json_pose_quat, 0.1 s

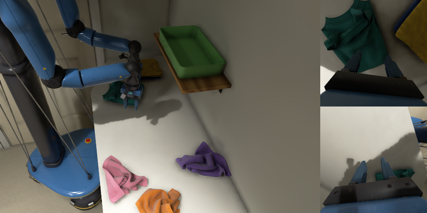R 431 -124 916, -4 -1 -100, -98 17 4, 42. L 425 127 871, -4 -2 -100, 75 67 -4, 67. Base. Camera 493 -983 1759, 7 71 -70, 100 -3 7
{"right": {"position": [0.431, -0.124, 0.916], "rotation": [0.020, 0.643, -0.766, -0.008], "gripper": 0.042}, "left": {"position": [0.425, 0.127, 0.871], "rotation": [0.014, -0.409, -0.912, 0.016], "gripper": 0.067}, "base": [0.000, 0.000, 0.000]}

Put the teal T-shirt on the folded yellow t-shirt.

{"right": {"position": [0.433, -0.101, 0.909], "rotation": [0.023, 0.642, -0.766, -0.011]}, "left": {"position": [0.431, 0.135, 0.872], "rotation": [0.017, -0.473, -0.881, 0.021], "gripper": 0.065}}
